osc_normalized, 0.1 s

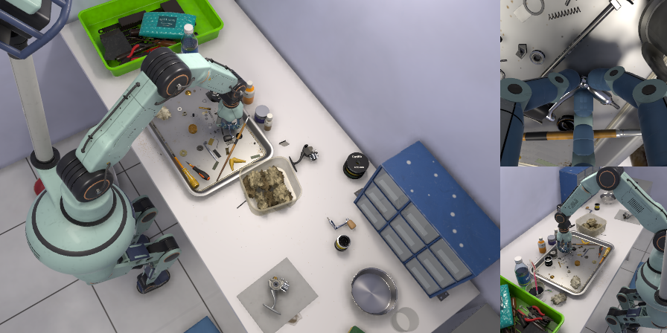R 497 69 18, 0 1 -100, 100 -10 0, 9, tips 0 -13 146, 11 7 146, -10 6 146. Camera -45 -685 1513, 30 34 -89, 83 -55 7

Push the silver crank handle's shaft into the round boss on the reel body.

[0.000, 0.000, 0.000, 0.000, 0.000, 0.000, 1.00, 0.000, 0.014, -0.009, -0.018, -0.011, -0.015, 0.018, -0.011, -0.013]
